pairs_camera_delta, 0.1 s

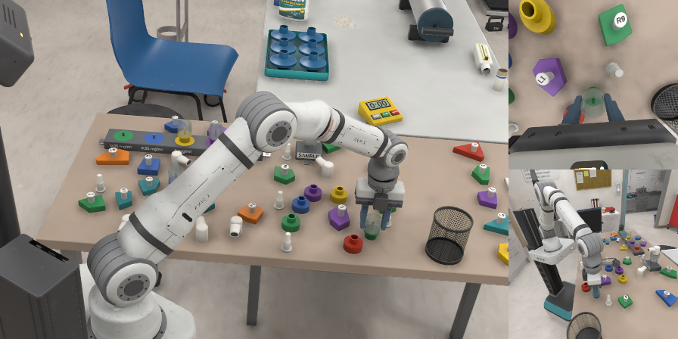R 295 134 1679, -5 81 58, 100 8 -2, 40. Base. Camera 1109, 5 -81 -58

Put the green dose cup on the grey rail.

position x=+0 y=-5 z=-4 rotation rx=+0.0 ry=+0.1 rz=+0.0 grip=-14 | base forward=+0 left=+0 turn_left=+0.0
